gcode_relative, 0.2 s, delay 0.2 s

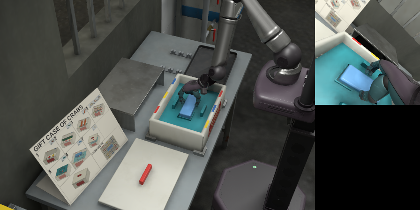R 440 119 118, -1 -1 -100, 100 1 -1, 51, tips 15 13 124, 24 79 125, 6 78 125, -10 40 63, -21 39 57. Base. Camera 34 1479 1429, 28 -67 -69, -92 -39 0

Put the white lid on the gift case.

G91 G1 X3.8 Y43.4 Z9.0 A0.0 B0.0 C0.0 S34.4
M100 (thumb) -0.5 1.1 0.4
M100 (index) -0.5 -2.0 0.5
M100 (middle) 0.0 -0.6 -0.2
